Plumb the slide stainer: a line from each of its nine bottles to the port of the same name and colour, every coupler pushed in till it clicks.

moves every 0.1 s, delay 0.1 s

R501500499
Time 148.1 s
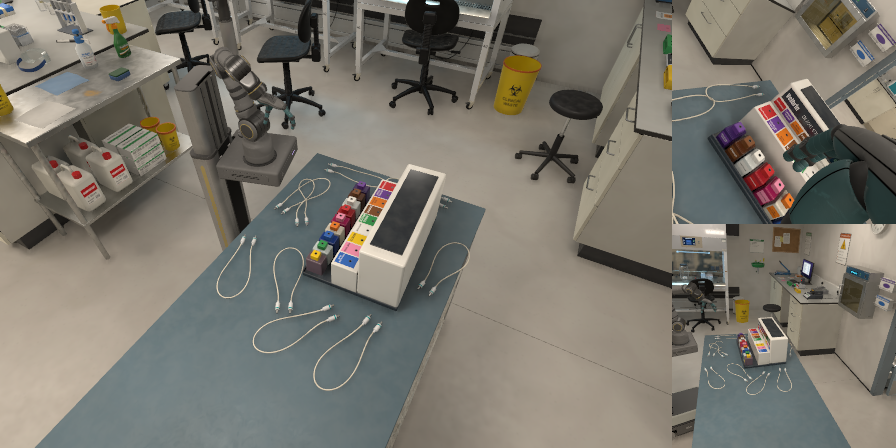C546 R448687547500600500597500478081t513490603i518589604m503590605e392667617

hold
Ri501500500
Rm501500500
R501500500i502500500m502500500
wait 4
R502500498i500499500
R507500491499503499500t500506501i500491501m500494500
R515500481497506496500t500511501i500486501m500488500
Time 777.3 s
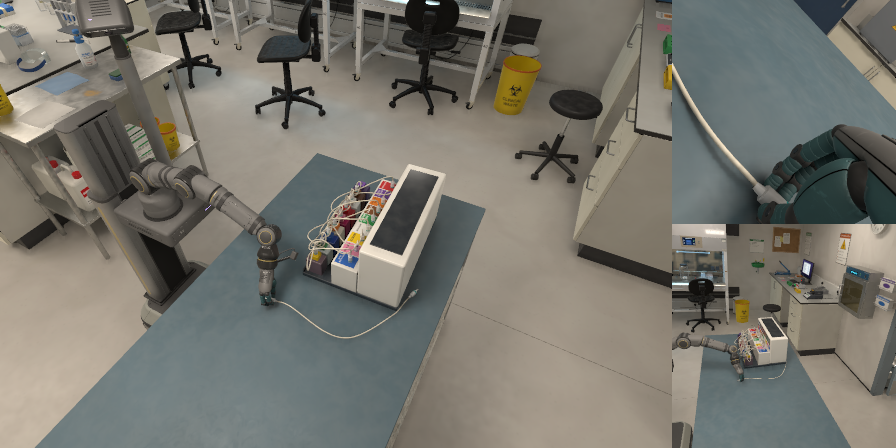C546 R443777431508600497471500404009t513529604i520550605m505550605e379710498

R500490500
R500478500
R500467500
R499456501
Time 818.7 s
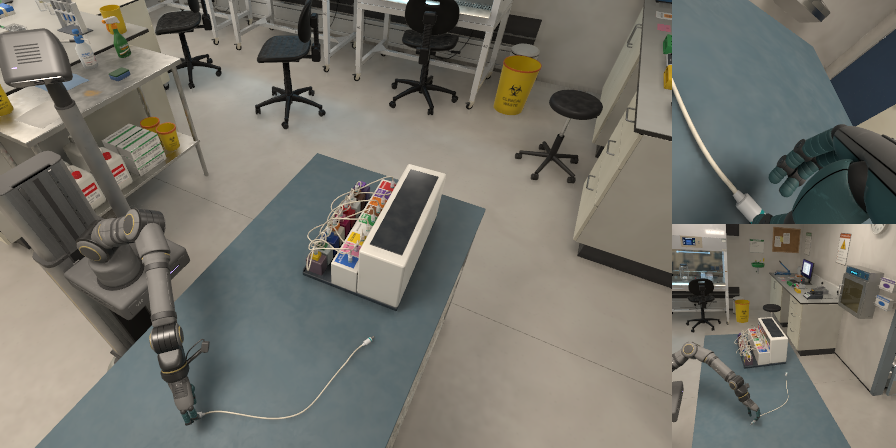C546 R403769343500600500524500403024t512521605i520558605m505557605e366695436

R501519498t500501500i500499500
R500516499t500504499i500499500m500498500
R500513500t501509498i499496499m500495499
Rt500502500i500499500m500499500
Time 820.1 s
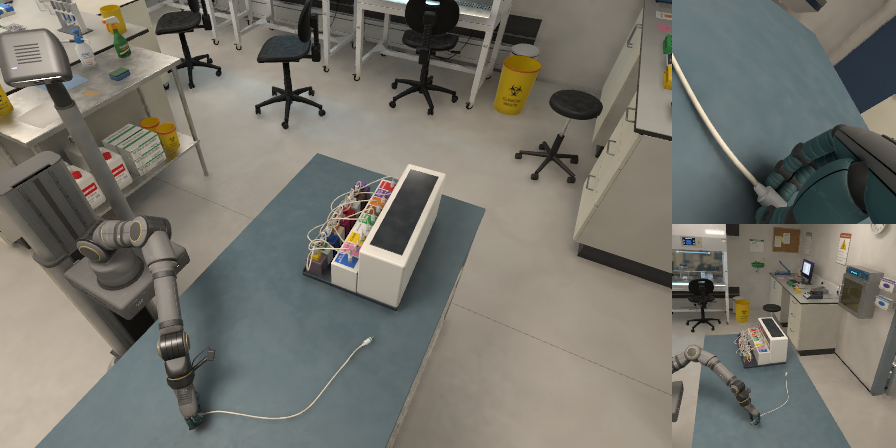C546 R403777342500600500521500402013t513527605i520552605m505552606e369700435

Ri500499500m500499499
Rt500507498i499498499m500497498
Rt501514496i499496498m500493497
Rt502518494i499493498m500492497
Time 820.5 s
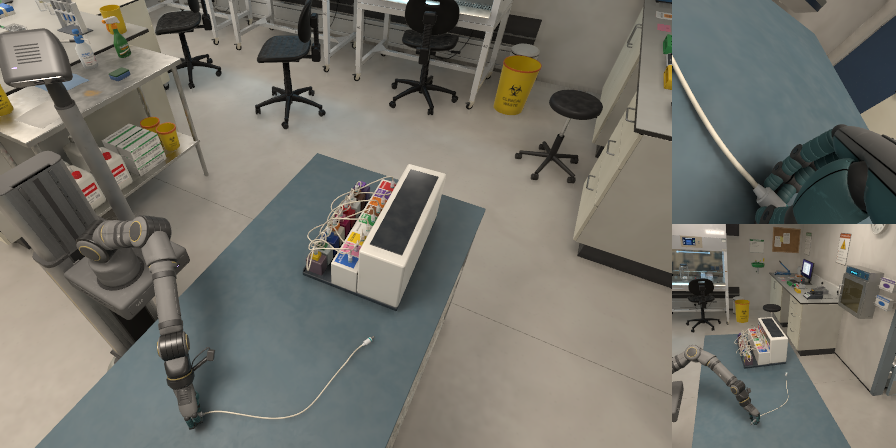C546 R403777342500600500521500402011t513526605i520550605m505550605e369700435

hold
Ri499493498m499492497
R500501500t501516494e497496497
Re491491492
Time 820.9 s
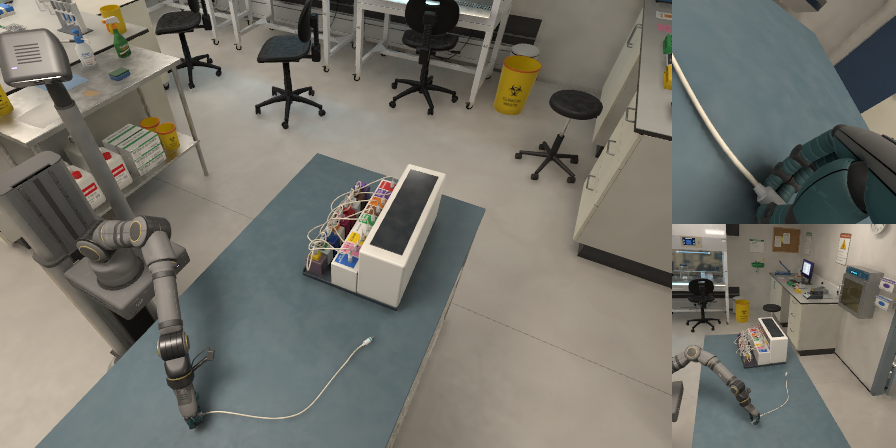C546 R403777342500600500521500402009t513528604i520550605m506549605e369700435

Re487486488
Re484485485
Re484486485
Re484488485
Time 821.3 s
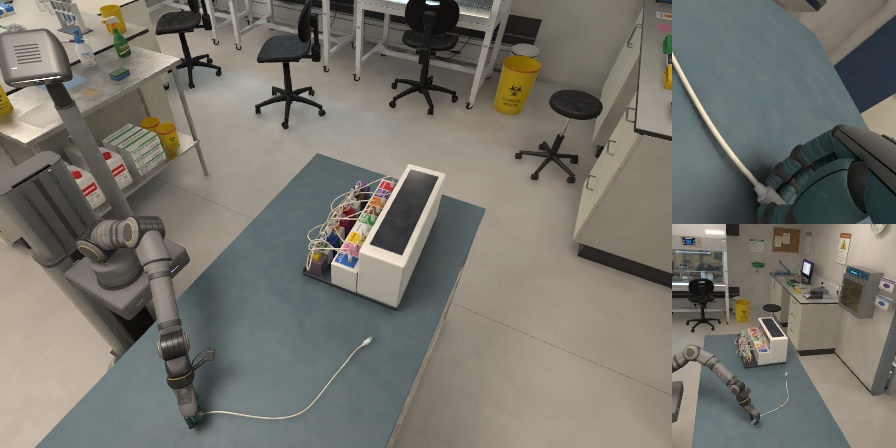C546 R403777342500600500521500402009t513529604i520550605m505549605e366697432

Re484490485
Re484491485
Re486493487
hold
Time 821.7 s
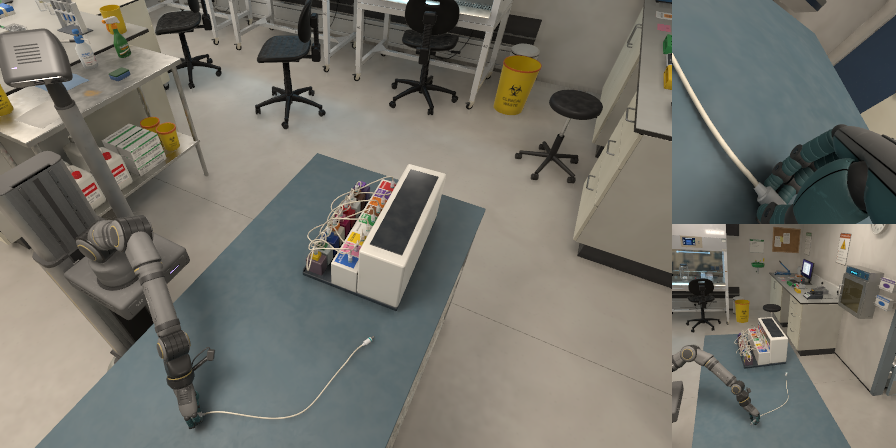C546 R403777342500600500521500402009t513528604i520550605m505549605e361693427

hold
hold
hold
hold
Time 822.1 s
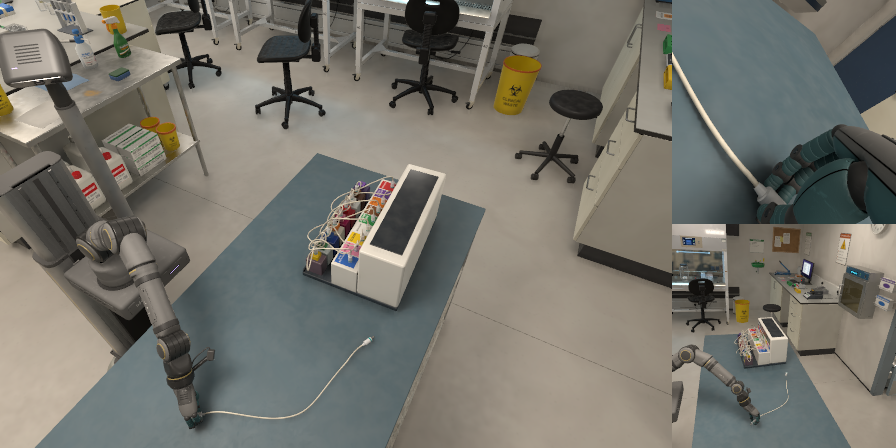C546 R403777342500600500521500402009t513528604i520550605m505549605e359692425

R500496500
R500490500
R500478500
R500468500
R505461502500499499500
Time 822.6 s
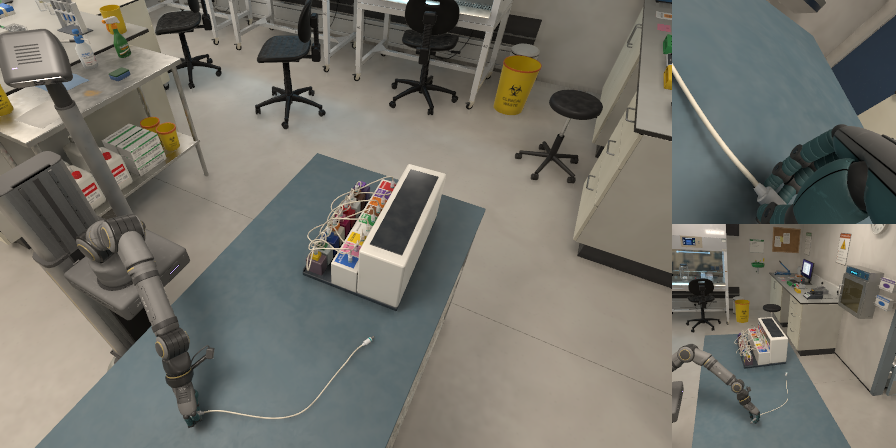C546 R403773342500600500521500402009t513528604i520550605m505549605e358691426

R513459505499497497500
R529461513498493493500
R543464520497489490500
R556467528496485486500
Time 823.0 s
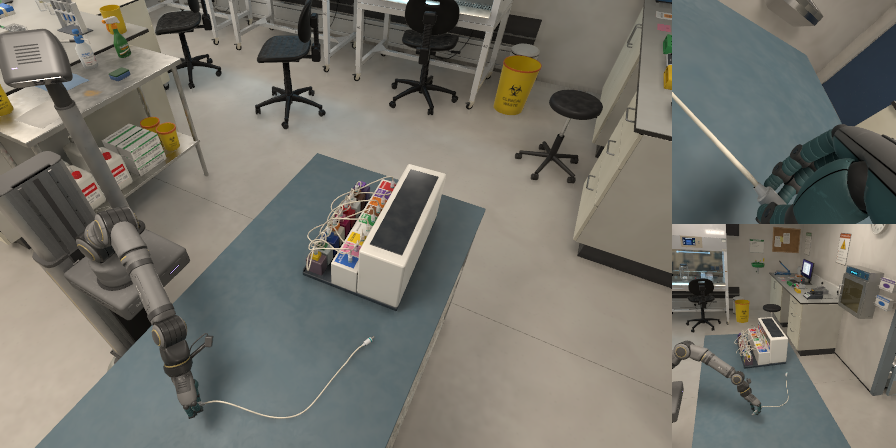C546 R408761344504600499525498403009t513528604i520550605m505549605e355686428

R563467533495484484500
R565465537495483482500
R564462540495484481500
R561459542495484481500
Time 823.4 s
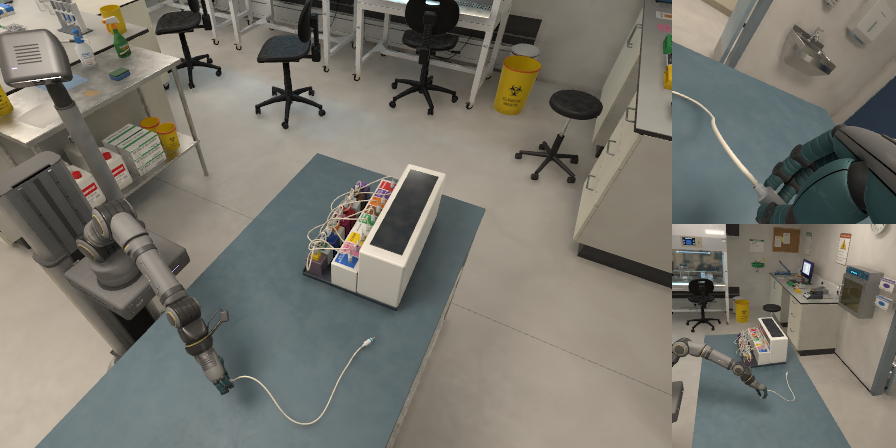C546 R429750355522598496540487409009t513528604i520550605m505549605e353683431

R558456543496485480500
R554453545496485480500
R550450545496486479500
R545448546496487479500
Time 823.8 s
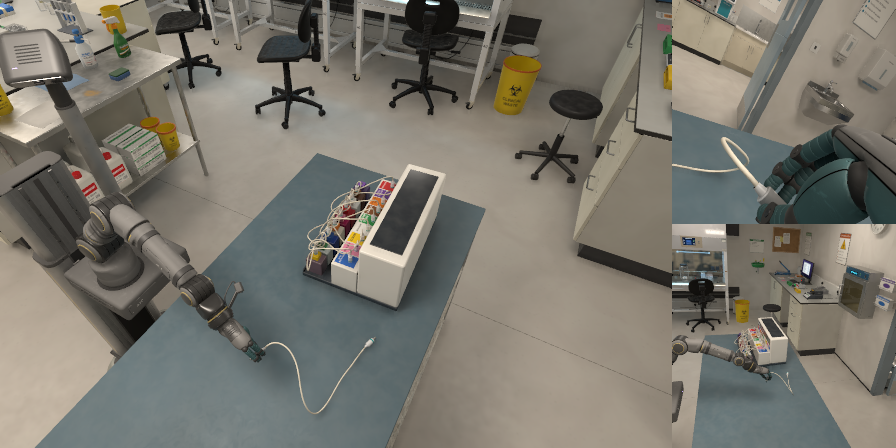C546 R446738367540592496549475417009t513528604i520550605m505549605e352681434

R542445546496488479500
R538442546496489478500
R534438546496490477500
R528435545497491477500
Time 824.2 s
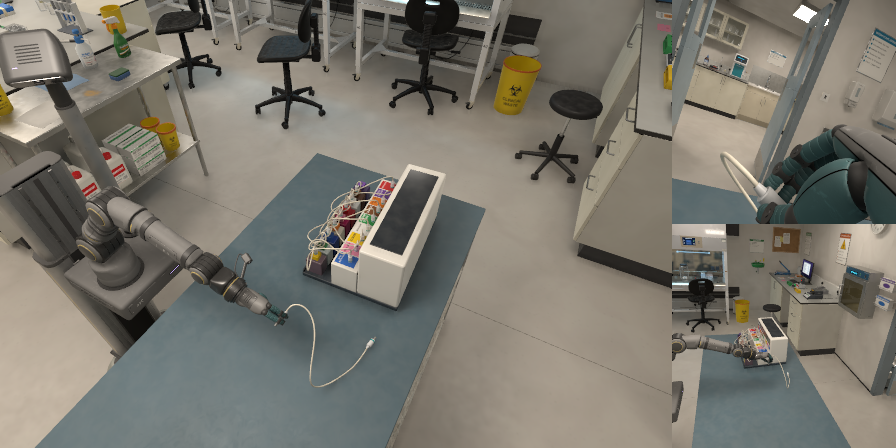C546 R461720382560580499553459425009t513528604i520550605m505549605e350678437

R523432543498493476500
R518429540498494476500
R513427537499496475500
R506424531500498475500
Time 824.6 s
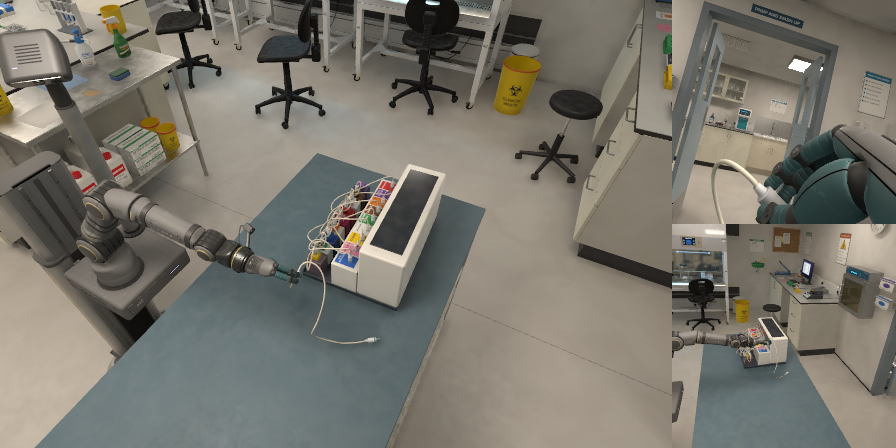C546 R470698396579562503546444431009t513528604i520550605m505549605e348676441

R500421525501500474500
R492420516502503473500
R486421507504506473500
R478425495506510475500i499492497
